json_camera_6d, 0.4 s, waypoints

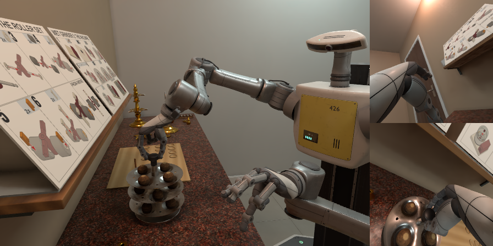R -106 109 888, 6 96 27, -98 1 19, 29, tips 15 29 134, 26 74 135, 7 74 135, -11 44 63. L 105 178 533, -74 60 -30, 32 71 63, 104, tips 9 10 133, 25 -111 135, 7 -113 136, -11 -44 71. Base. Camera 558, -5 -96 -27
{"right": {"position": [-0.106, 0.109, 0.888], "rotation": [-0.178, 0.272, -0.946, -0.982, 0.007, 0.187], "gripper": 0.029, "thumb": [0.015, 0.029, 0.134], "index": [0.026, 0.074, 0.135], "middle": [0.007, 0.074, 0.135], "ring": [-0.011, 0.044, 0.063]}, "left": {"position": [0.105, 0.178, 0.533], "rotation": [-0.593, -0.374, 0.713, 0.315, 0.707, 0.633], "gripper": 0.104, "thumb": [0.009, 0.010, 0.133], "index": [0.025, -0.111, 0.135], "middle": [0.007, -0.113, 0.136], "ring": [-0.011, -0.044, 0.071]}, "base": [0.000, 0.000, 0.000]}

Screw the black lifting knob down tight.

{"right": {"position": [-0.106, 0.109, 0.888], "rotation": [-0.708, 0.224, -0.670, -0.704, -0.160, 0.692], "gripper": 0.028, "thumb": [0.015, 0.029, 0.134], "index": [0.026, 0.075, 0.135], "middle": [0.007, 0.075, 0.136], "ring": [-0.010, 0.044, 0.063]}, "left": {"position": [0.105, 0.178, 0.533], "rotation": [-0.592, -0.373, 0.714, 0.316, 0.708, 0.632], "gripper": 0.104, "thumb": [0.009, 0.010, 0.133], "index": [0.026, -0.113, 0.135], "middle": [0.006, -0.113, 0.136], "ring": [-0.011, -0.044, 0.071]}, "base": [0.000, 0.000, 0.000]}
